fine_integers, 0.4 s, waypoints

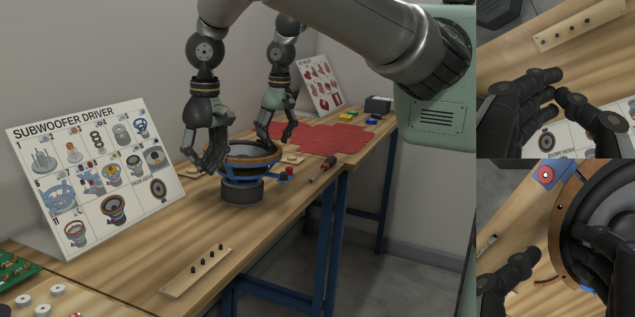R 462 -73 1022, 0 -1 -100, 65 76 -1, 31, tips 0 -25 145, 23 25 147, 0 24 147, -23 24 147. L 465 299 1054, -1 1 -100, 50 86 0, 0, tips 0 8 144, 23 -2 145, 0 -7 148, -23 -2 145. Base. Camera -15 1076 1380, 43 -84 -32, -88 -47 3
46153,-7295,102195,10860,29417,-172,3142,0,-2465,14482,2303,2484,14692,0,2447,14714,-2303,2404,14671,46454,29904,105444,-8176,-30200,-131,0,0,750,14371,2303,-216,14541,0,-666,14756,-2303,-208,14547,0,0,0

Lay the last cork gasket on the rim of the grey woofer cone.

46294,-7402,103284,10588,29482,-159,3005,0,-2548,14472,2303,2363,14675,0,2289,14614,-2303,2402,14665,46497,29926,105416,-8175,-30201,-132,0,0,657,14328,2303,-251,14558,0,-312,14646,-2303,-243,14563,-10,-12,-3
